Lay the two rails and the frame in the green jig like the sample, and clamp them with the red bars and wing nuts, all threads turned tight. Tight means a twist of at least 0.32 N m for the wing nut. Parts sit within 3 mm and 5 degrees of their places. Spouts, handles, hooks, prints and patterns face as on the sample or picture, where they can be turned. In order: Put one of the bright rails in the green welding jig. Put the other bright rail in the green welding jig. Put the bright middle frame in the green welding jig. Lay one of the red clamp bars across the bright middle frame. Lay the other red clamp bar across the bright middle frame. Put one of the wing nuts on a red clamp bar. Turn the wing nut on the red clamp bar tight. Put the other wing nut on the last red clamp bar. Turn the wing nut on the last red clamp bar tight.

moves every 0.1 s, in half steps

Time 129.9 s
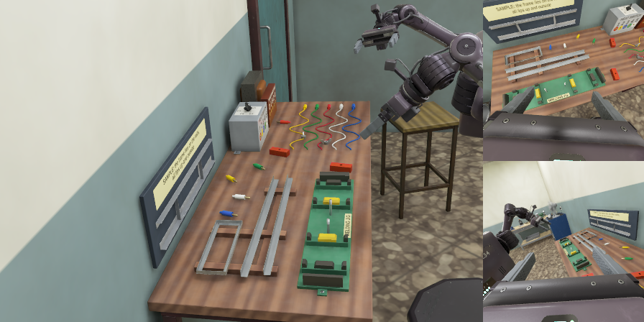C526 R601623700458513410413522544110e702647755 L572640570440573532554508584110e663634515

R502498499 L502498499
B500502501
B501509504
B503517509
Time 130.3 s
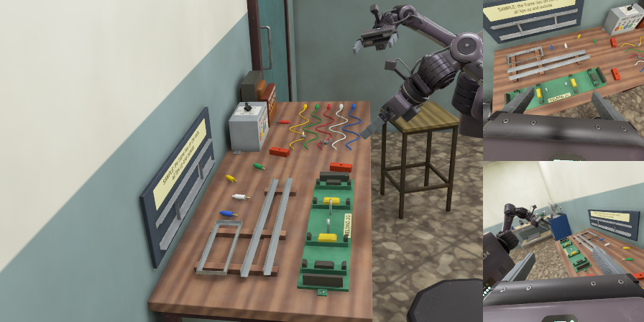C526 R600623698458513410413522544110e700647754 L572640568440573531553508584110e663633514

B505526513
R496500491 B506534516
B507541520
B507547523
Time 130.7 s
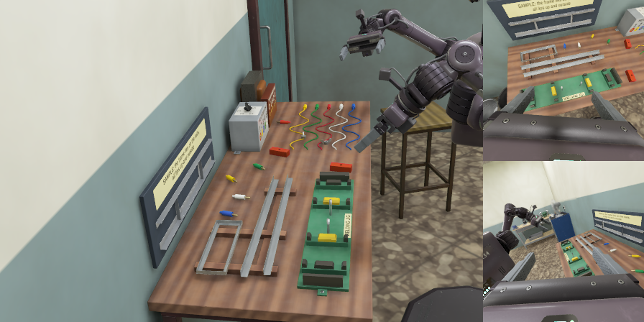C526 R584623681463513408410522539110e684647743 L564640549438574528549508587110e658633502

R503498497 B508552526
L503500497 B508556528
B509560530
B509562530
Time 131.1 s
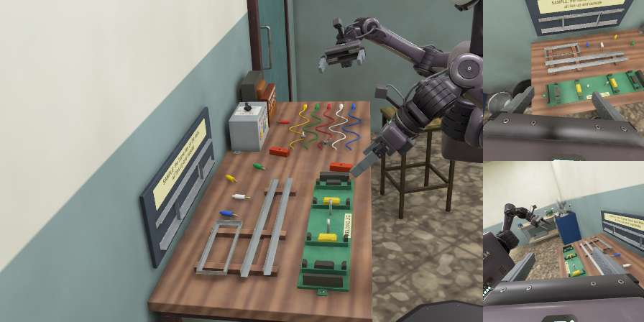C526 R564623651472513405407522531110e658647723 L555640518436573522541508591110e653634480

B509563531
B509563531
B509561530
B509558529
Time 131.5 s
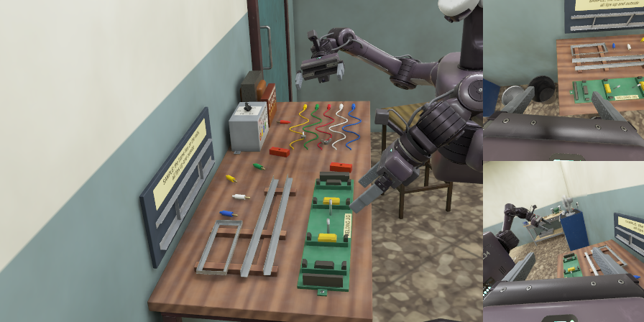C526 R544623617481513403405522522110e631647698 L547640484434573516532508594110e649634456

B509555528
B508550525
B507545522
B506538519
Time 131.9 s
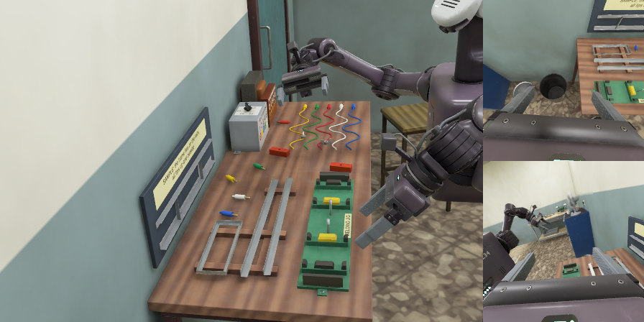C526 R530623589488513402404522515110e610647676 L544640457433573511525508597110e648634436

B505531516
B504523512
B503515507
B501507503
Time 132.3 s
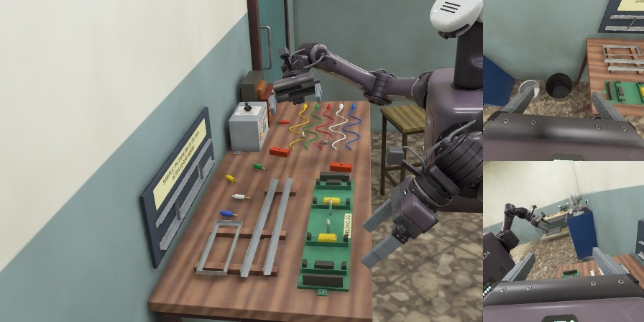C526 R525623578491513401403522512110e601647665 L543640445433573509522507597110e647634426

hold
hold
hold
hold
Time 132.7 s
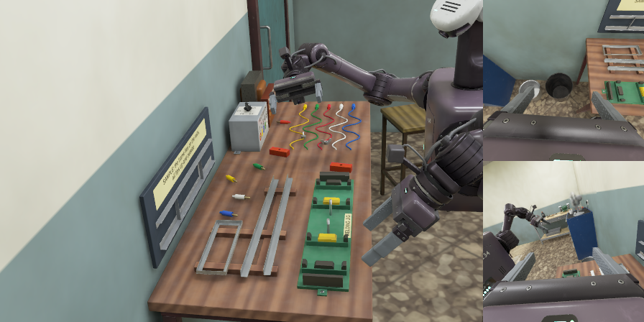C526 R526623578491513401403522511110e601647664 L544640446433573509522508597110e648634426

hold
hold
hold
hold
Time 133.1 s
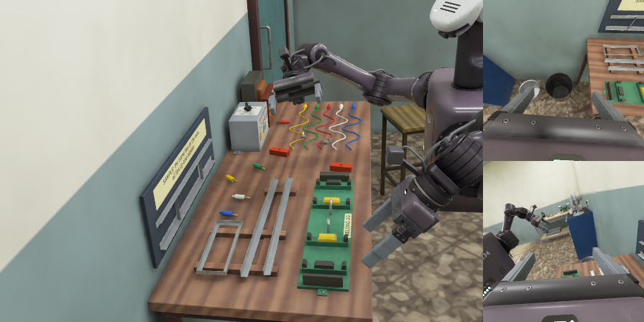C526 R525623578491513401403522511110e601647664 L544640445433573509522508597110e648634425

R501502502502504499460
R498508501505512496460
R494516501510522493460
R489524500514530492500
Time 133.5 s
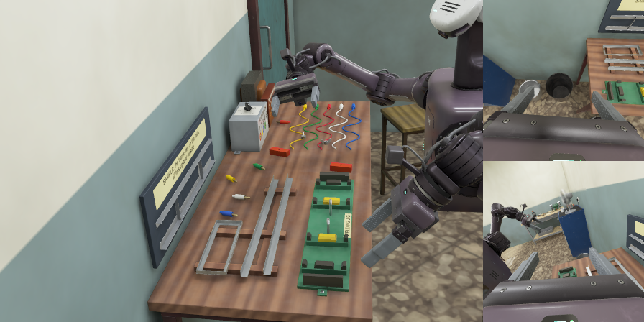C526 R524626578480519404406525524089e603647665 L543640446433573509522508597110e648634425

R486530502518540487460
R484534503521546484460
R484536503521548484460
R485538505522546486460
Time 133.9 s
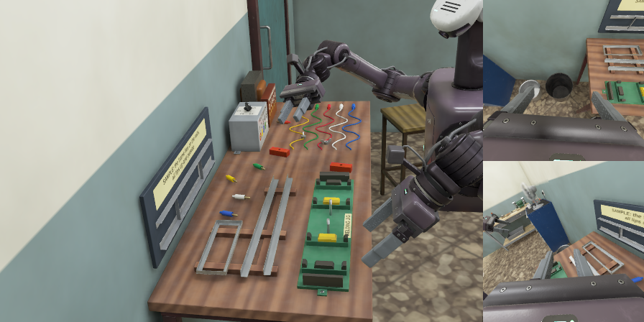C526 R520634578453537420424528558031e609646667 L544640446433573509522508597110e648634425

R485538507522546486500
R486538508521548484500
R486538508521548484500
R486536508521548484500e434470479
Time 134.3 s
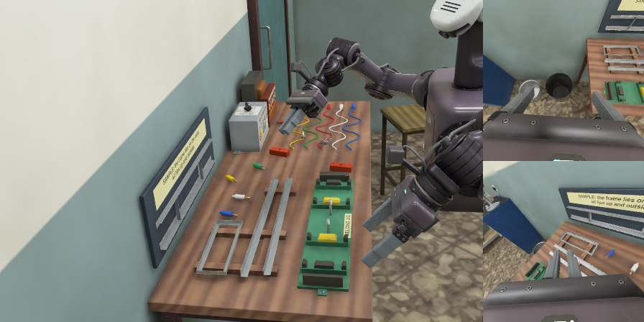C526 R516643580434555449454524585013e602642666 L544640446433573509522508597110e648633425

R488536508523548483500e430442481
R491534509521546484500e430420472
R495530509518544485500e434416466
R497528508514540487500e450396463
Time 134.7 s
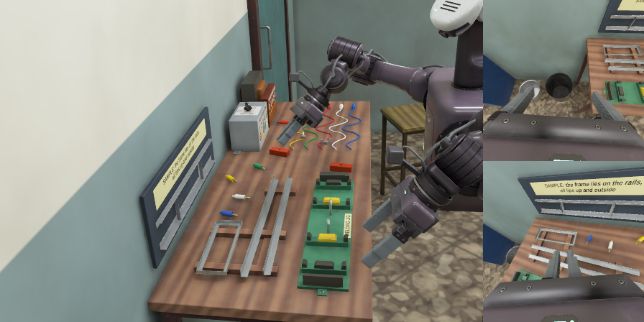C526 R514650581430569481488514598013e588627660 L543640445433574509522508597110e648633425

R497530508511540486500e463376457
R496532511508544483500e467372440
R496534511503548483500e468388429
R498536510499548483500e469416426
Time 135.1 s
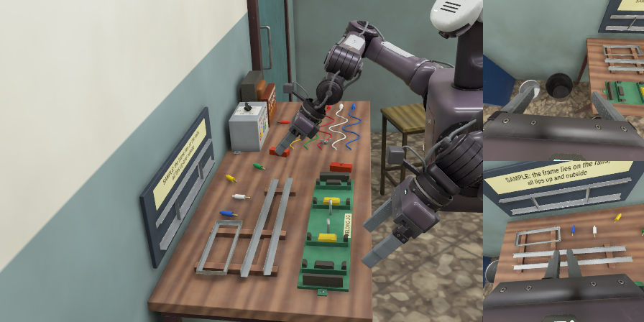C526 R513657583435576505518509598013e580601648 L544640445433573509521508597110e648634425

R499538507493548484500e473440431
R500538504488548483500e477456440
R499538503484548483500e482466446
R500538500480548485500e489468452
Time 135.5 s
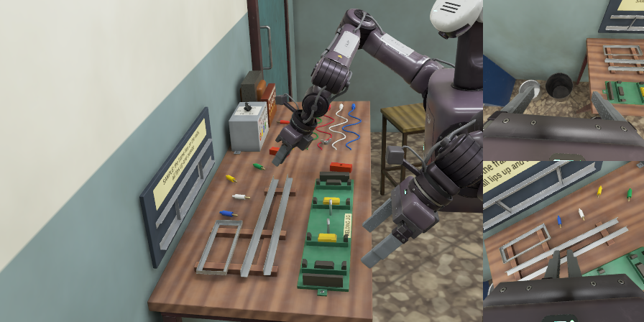C526 R511667584453586521558512581013e575590634 L543640445433573509522508597110e647634425

R500538500478548486500e493470455
R500536500478548486500e494474457
R499536498478548486500e493480459
R499538498478548486500e486496469
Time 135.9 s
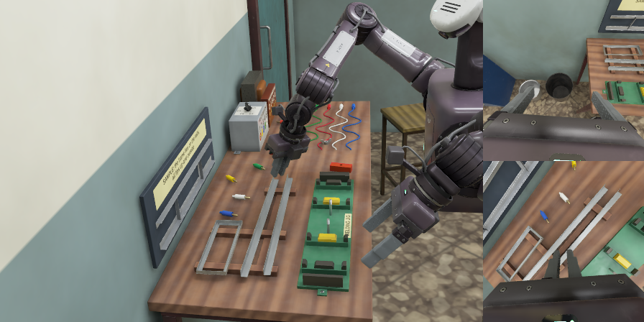C526 R511675583471593520585515551013e574584625 L544640445433573509522508597110e647634425

R501536497478548486500e478518486
R501538497478548486500
R498538496481546487500
R498536496481546487500
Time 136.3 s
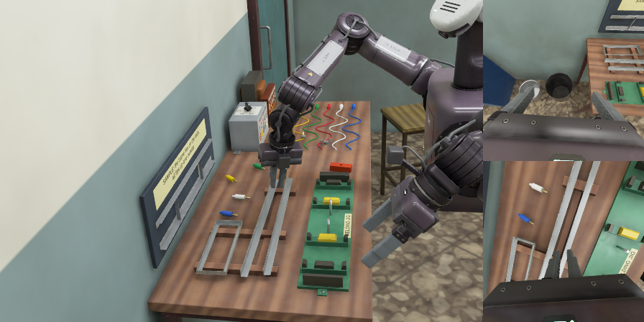C526 R510684582488598513598510515013e569590623 L543640446433573509522508597110e648634425

R499534494481544487500
R500534496482540489500
R499534498485532491500
R499534498489524494500
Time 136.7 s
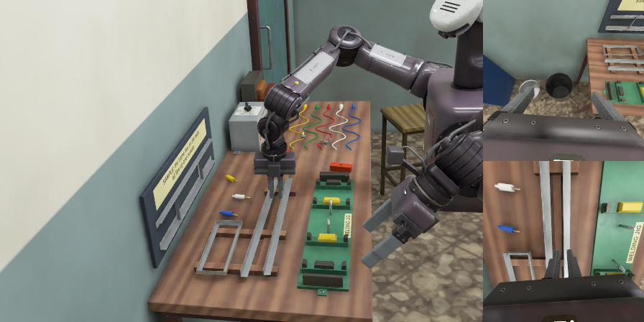C526 R509692581499600502599502486013e565599625 L544640445433573509522508597110e648634425

R501532497494514496500
R502528499497506499500
R501522502
R503516503
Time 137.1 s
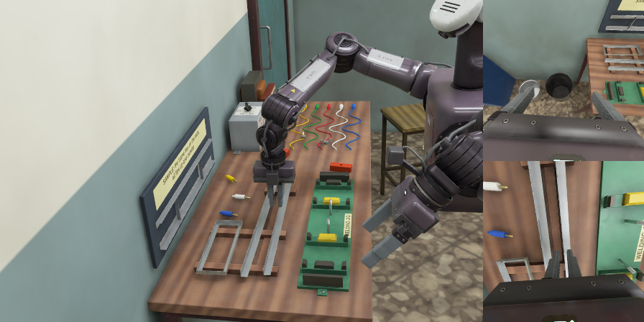C526 R509698580500600500598500481013e563604626 L543640445433573509522508597110e648634426

R503508501500500500500
hold
hold
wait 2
R503498503
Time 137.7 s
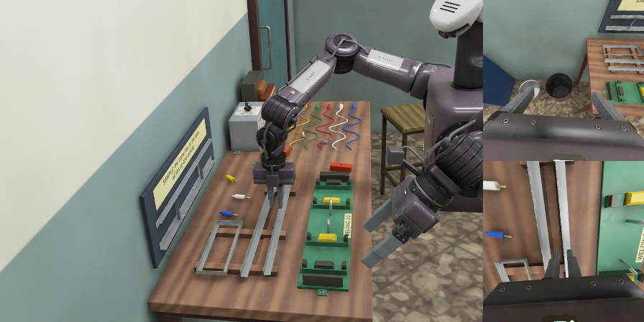C526 R509699580500600500598500481013e563604626 L544640445433573509522508597110e648634425

R506498504
hold
hold
hold
R501502502e499496494
